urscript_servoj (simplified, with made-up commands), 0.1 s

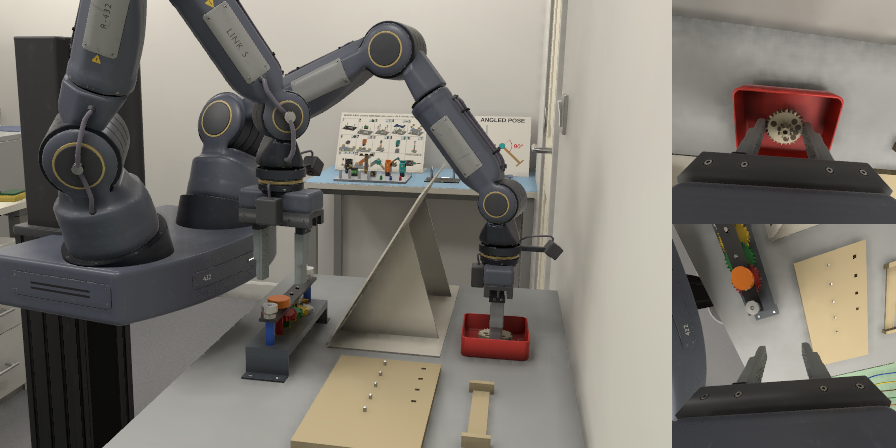R joints -30 27 -10 128 -26 35 133, 327 -114 959, 0 -1 -100, 100 1 0, 50. L joints -7 66 -18 75 -5 40 16, 569 203 808, 0 0 -100, 22 -97 0, 53. Torso joints 580. Base. Camera 837 -1058 1257, -40 89 -21, 91 41 1
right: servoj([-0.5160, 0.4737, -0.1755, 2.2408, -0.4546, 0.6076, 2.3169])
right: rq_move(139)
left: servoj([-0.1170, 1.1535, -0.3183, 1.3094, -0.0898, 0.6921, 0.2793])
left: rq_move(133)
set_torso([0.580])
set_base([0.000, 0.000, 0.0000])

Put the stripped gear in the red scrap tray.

left: servoj([-0.1109, 1.1724, -0.3172, 1.3039, -0.0891, 0.6765, 0.2795])
left: rq_move(154)
set_base([0.000, 0.000, -0.0003])
